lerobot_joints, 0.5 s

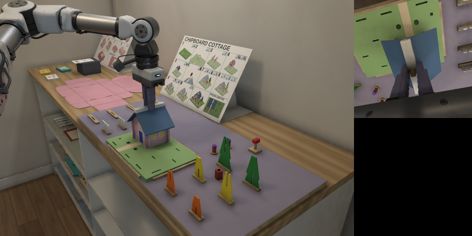R joints -68 106 88 117 74 84 -49, 666 61 148, 0 -1 -100, -1 100 -1, 14. Torso joints 634. Base. Camera 270 -667 481, 51 75 -42, 82 -57 -1
{"j1.pos": -68.2, "j2.pos": 106.2, "j3.pos": 87.9, "j4.pos": 116.7, "j5.pos": 74.2, "j6.pos": 84.3, "j7.pos": -48.8, "grip.pos": 13, "t1.pos": 634.3, "forward.pos": 0.0, "left.pos": 0.0, "turn_left.pos": 0.0}

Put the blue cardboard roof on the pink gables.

{"j1.pos": -68.2, "j2.pos": 106.0, "j3.pos": 88.3, "j4.pos": 116.9, "j5.pos": 74.7, "j6.pos": 84.1, "j7.pos": -49.0, "grip.pos": 24, "t1.pos": 634.2, "forward.pos": 0.1, "left.pos": -0.1, "turn_left.pos": 0.0}
